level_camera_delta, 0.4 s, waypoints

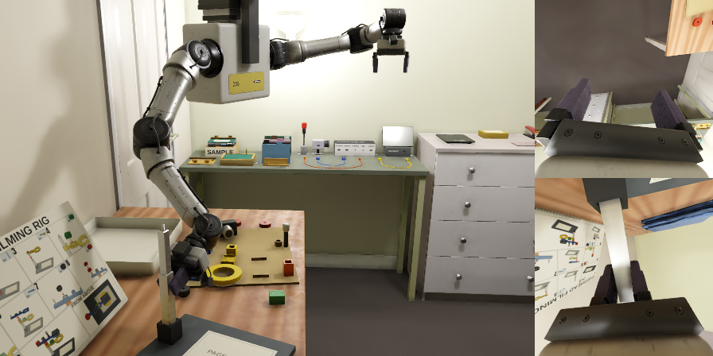R -226 536 972, -41 41 -82, 90 0 -44, 23. L 441 99 1740, -1 100 -8, -93 2 37, 94. Base. Camera 691, 0 28 96, 100 0 0

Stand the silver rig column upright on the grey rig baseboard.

R499517500500500500492 L500500500 B500500500
